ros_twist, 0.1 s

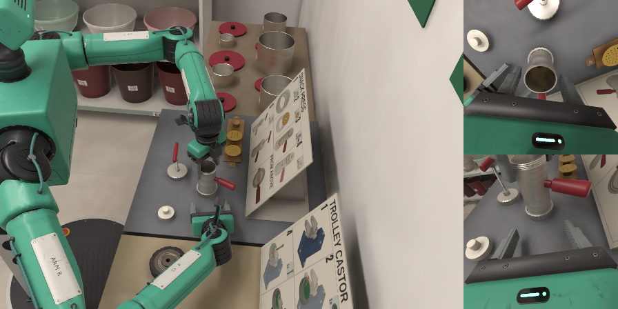R 509 -190 26, 5 92 -40, 100 -5 -1, 84. L 514 -108 104, -1 1 -100, 80 61 0, 69. Camera 403 -907 979, 16 69 -71, 98 -18 4

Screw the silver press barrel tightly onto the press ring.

right_twist: {linear: {x: 0.000, y: 0.000, z: 0.000}, angular: {x: 0.00, y: 0.00, z: 0.00}}
right_gripper: {position: 0.084}
left_twist: {linear: {x: 0.001, y: 0.002, z: 0.003}, angular: {x: 0.04, y: -0.03, z: 1.95}}
left_gripper: {position: 0.069}
